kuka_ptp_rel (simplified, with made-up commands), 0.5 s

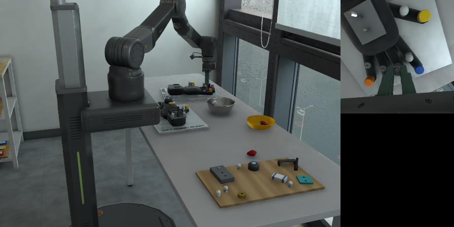R joints -46 77 42 0 62 73, 595 458 66, -1 -1 -100, 46 89 -1, 12. Torso joints 525. Base. Camera -165 -1411 637, 26 90 -35, 96 -28 0

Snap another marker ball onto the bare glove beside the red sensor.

PTP_REL {A1 0.09, A2 2.38, A3 -1.23, A4 0.00, A5 -1.08, A6 -0.09}
GRIP(0.0)
